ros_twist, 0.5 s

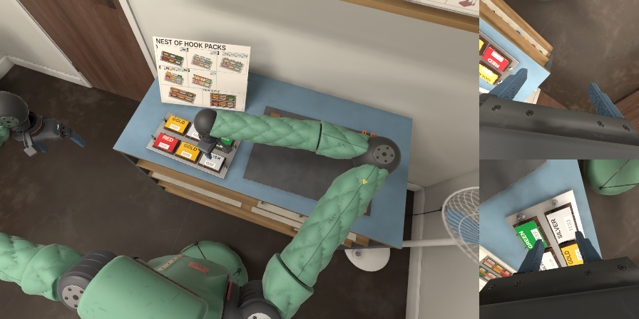R 580 5 144, 0 0 -100, -94 34 0, 57. L 445 470 291, 0 0 -100, -34 94 0, 110. Base. Camera 214 -148 1000, 37 5 -93, 17 -99 2

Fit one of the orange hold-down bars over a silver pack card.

right_twist: {linear: {x: 0.043, y: -0.203, z: 0.076}, angular: {x: 0.01, y: 0.00, z: -0.51}}
right_gripper: {position: 0.030}
left_twist: {linear: {x: 0.000, y: -0.002, z: 0.001}, angular: {x: 0.00, y: 0.00, z: 0.00}}
left_gripper: {position: 0.110}
cmd_vel: {linear: {x: 0.000, y: 0.000}, angular: {z: 0.000}}
